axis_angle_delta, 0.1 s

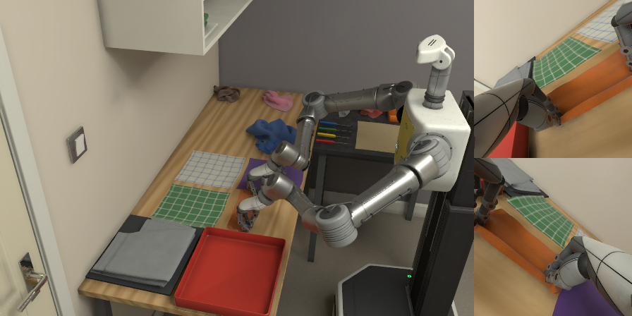R 656 -11 17, 0 1 -100, 100 0 0, 0, tips 18 45 135, 26 53 135, 6 51 135, -11 51 132. L 665 182 17, 0 0 -100, -100 0 0, 0, tips 17 -43 135, 25 -53 135, 9 -56 136, -11 -52 132. Base. Camera 493 1594 1195, 13 -84 -53, -99 -15 0

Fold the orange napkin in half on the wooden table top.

right position: 0.3 0.0 0.3; rotation: -0.63 0.66 -0.41 0.2; gripper: 0.0; thumb: 0.7 4.4 -2.7; index: -0.8 -2.6 -1.4; middle: -0.1 -1.3 -0.8; ring: 0.0 0.1 0.0
left position: 0.1 0.2 0.2; rotation: 0.35 0.93 0.05 0.2; thumb: 0.6 -4.8 -2.8; index: -0.7 2.5 -1.3; middle: -0.3 1.4 -0.8; ring: 0.0 0.0 0.0
base: 0.0 0.0 0.0
